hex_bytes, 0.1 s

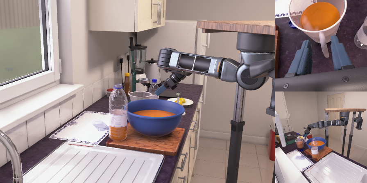R 134 491 1870, -71 68 15, 20 0 98, 36. Camera 1565, 0 25 97, 100 -2 0

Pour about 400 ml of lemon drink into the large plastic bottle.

7F08188308298187E49DE
